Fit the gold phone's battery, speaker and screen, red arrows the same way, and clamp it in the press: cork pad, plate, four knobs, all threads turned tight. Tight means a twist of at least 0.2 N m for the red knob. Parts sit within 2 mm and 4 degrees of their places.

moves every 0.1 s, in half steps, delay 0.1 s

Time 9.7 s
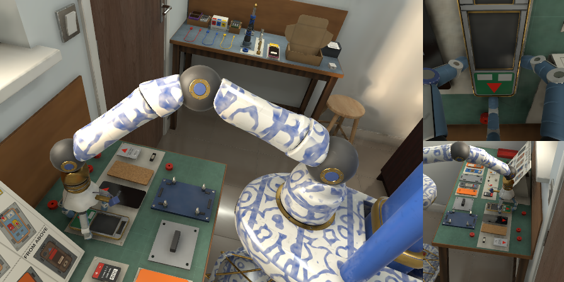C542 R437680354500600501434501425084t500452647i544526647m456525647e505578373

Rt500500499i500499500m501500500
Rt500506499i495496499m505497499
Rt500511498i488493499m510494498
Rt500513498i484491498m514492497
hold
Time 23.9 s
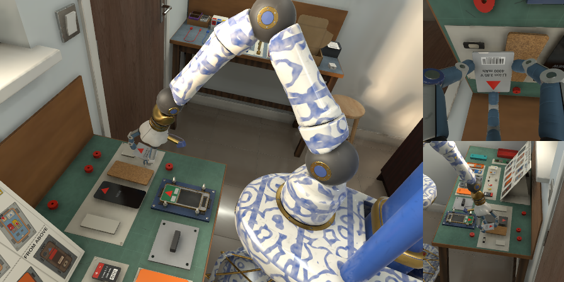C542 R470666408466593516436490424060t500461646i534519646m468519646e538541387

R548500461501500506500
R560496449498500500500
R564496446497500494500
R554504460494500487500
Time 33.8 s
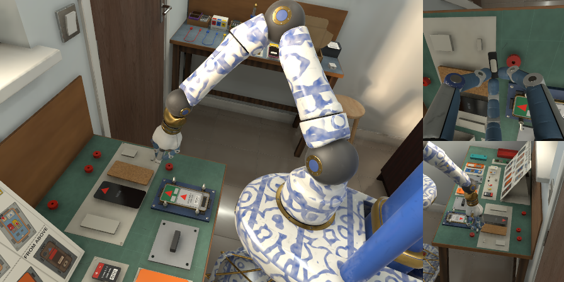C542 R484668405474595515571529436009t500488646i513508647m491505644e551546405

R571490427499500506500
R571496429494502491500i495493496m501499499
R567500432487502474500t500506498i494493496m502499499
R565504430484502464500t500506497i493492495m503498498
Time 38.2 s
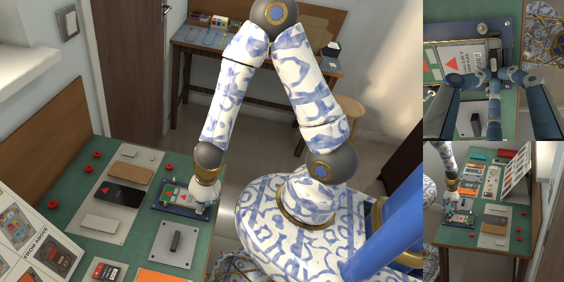C542 R517677369503599514571507430007t500487646i513508646m496506643e538543389

Rt500499500i502501500m498501500
Rt500499500i503501500m496501501
Rt500498500i503501500m496501501
Rt500493499i507503500m489503502
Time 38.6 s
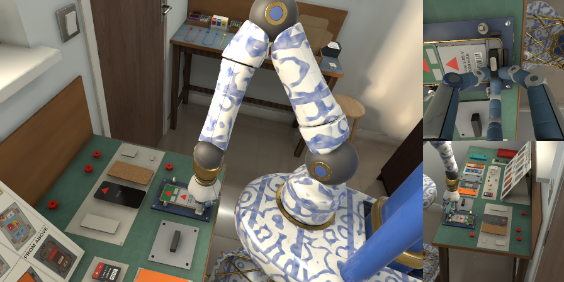C542 R517677370503599514571507430012t500485647i515509646m494508643e538543389

Rt500493500i505502500m487503503
Ri502501500m485503503
Ri500500501m485503504
R498498500m485502504
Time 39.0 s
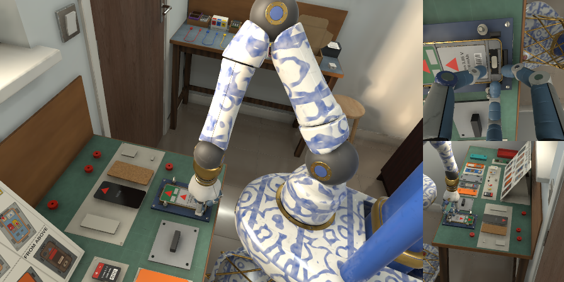C542 R517677370504599514571507430024t500479646i519511646m487510644e538543389

R498492498m484502504
R497482496m484501505
R497472496
R498474500
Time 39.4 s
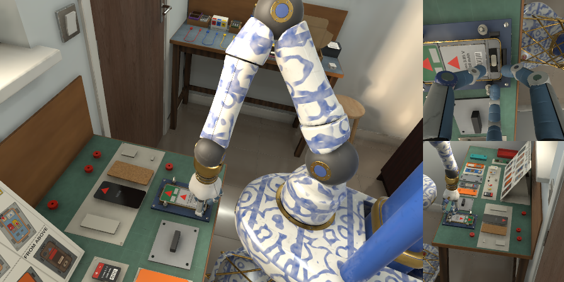C542 R517674369504599514571507430031t500479647i519511647m478516648e540541389

R498486500m497496500
Rm502495499
Rm505494499
Rm507493498
R496496503t500494500i505503500m502496497
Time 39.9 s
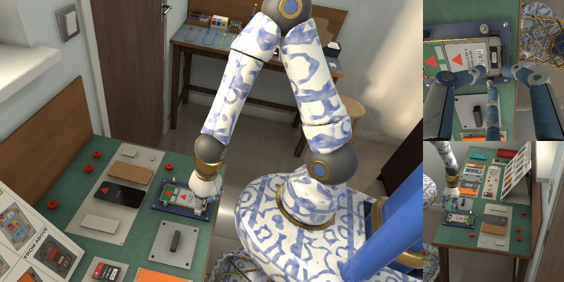C542 R517672369504599514571507430034t500479647i519511647m472515649e543539388

R492488501500504500500t500488500i510506500m497499497
R482480503500512502500t500484500i514508500m491502496
R466478506499520504500t500482500i516509500m485507497
R449480509498530511500t500482500i517510500m485511500
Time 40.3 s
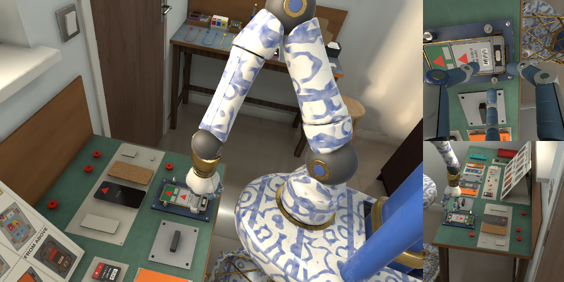C542 R513668370503599513565508424059t500462647i531518647m465516646e545537388

R433482512499540520500t500485500i514508500m488510501
R421486512498548533500m494507501
R411490513496554547500
R405492514493558552500
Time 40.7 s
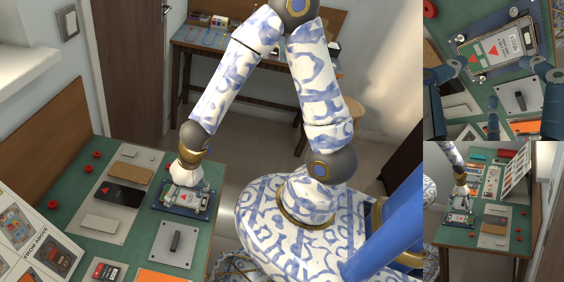C542 R495665373484598514531518407088t500448647i545526647m455526647e545535382

R401496513486558549500t500499500e475504472
R397500514480560536500e466522504
R393504516474560517500e456534514
R387508517473562499500e448556541
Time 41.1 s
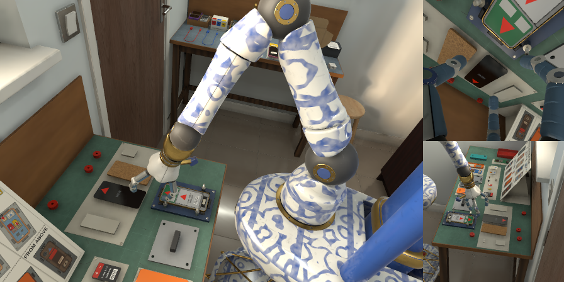C542 R473665376466593513483507402089t500447647i545526647m455527647e537539381

R385514518472562480500
R395520516470558469500
R408528510476552466500
R430534506485542470500
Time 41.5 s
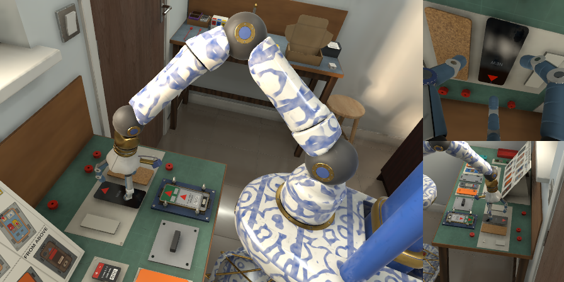C542 R451670379490599504443498418089t500447647i545526647m455527647e522562392

R456536505491526481500
R479528506496514490500
R492512503
R498502500
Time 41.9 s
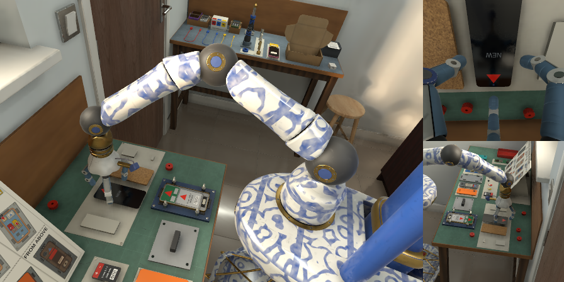C542 R445676379501600500432501426089t500447647i545526647m455527647e514574391

hold
hold
R498510500
R498520500
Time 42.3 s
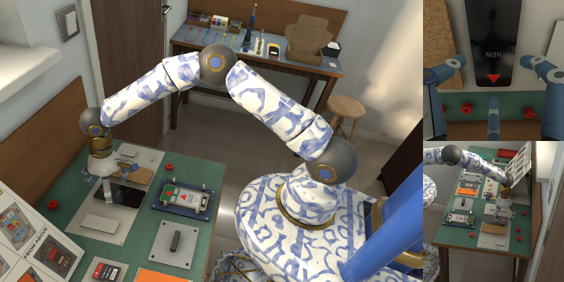C542 R445676379501600501432501426089t500447647i545526647m455527647e514573391

R500522500498500500500
R500516500
R500512500
R500510500
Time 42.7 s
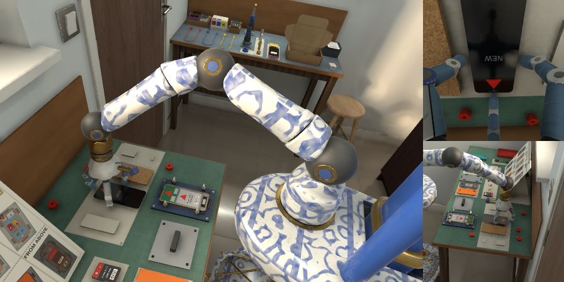C542 R445681379501600500432500426089t500447647i545526647m455527647e513576391

hold
hold
Rt500505500i496498500m504497501
Rt500510500
Rt500505500m504497500
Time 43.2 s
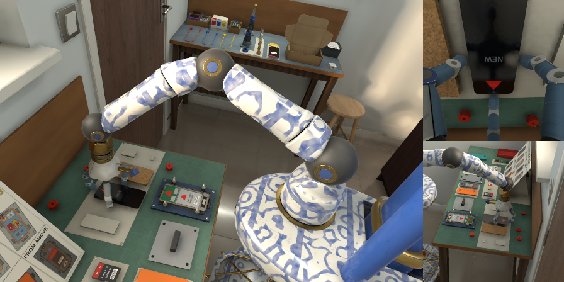C542 R444681379500600500432500426084t500451647i543525647m455526647e513576391

Rt500505500i496498500m504497500
Rt500504500i496497500m504497500
Rm504498500
Rt500500499i501500500m504498500
Rt500499500m504498500
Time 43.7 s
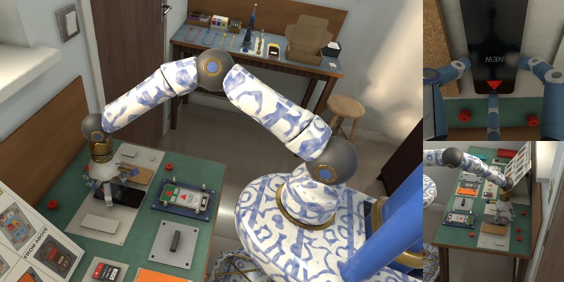C542 R444681380500600500432500426078t500454647i542525647m460523647e513577391

Rt500504499i495496499
Rt500507499i492495498m505497499
R500500500i492495499
R500494500t500507499
R500486500i495494499
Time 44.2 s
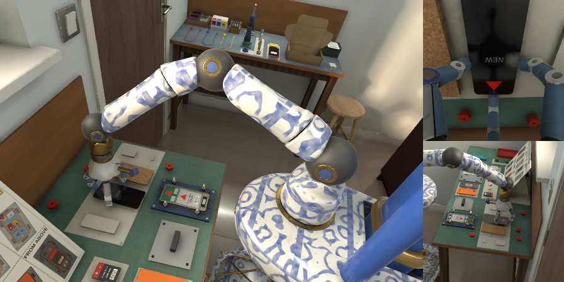C542 R444681380500600500432500426074t500455646i539525646m462522646e513576391

R500478500i495493499
R500480500
R500488500
hold
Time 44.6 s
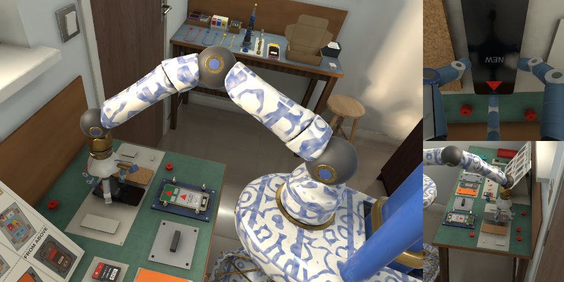C542 R444677379500600500432500426074t500455646i540524646m462522646e514575391

hold
hold
R500490502
R502480502500500502500i495492499m502499500
R512468500501500506500
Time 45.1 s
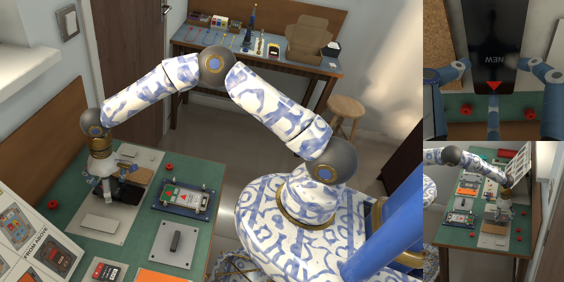C542 R444676380500600500432500426074t500455646i540524646m462522646e515573391

R522458500502500512500
R543452501504500524500
R563454501507500531500e577396501
R587460499507500531500
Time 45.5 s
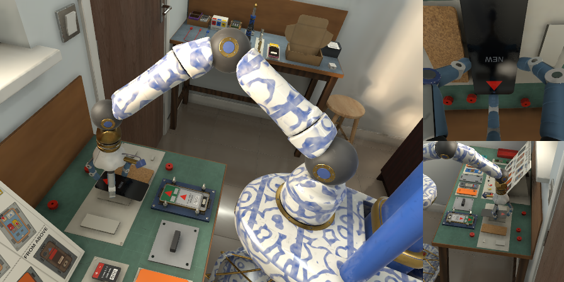C542 R451667380486599503433493426074t500455646i540524646m462522646e527555392

R601470499507498527500
R607482498
R607494498501500496500
R604508500499500480500
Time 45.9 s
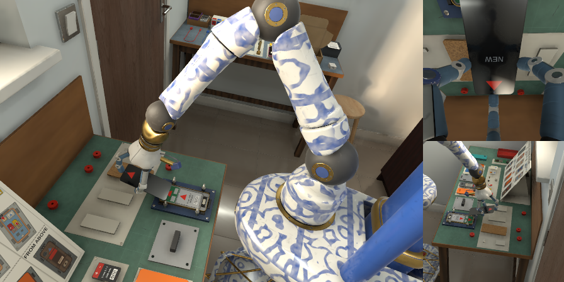C542 R472661380471595507435485425074t500455646i540524646m462522646e542537383

R599520499495498472500
R583536500493498471500m500498500
R561548500494500475500
R532550499497500484500
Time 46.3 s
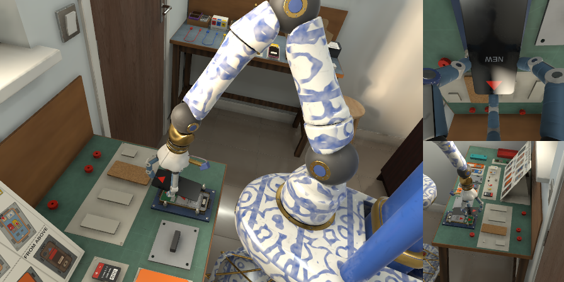C542 R492666380488599504434495425074t500455646i540524646m462522646e544538388

R512542498
R502524498
hold
R500500500
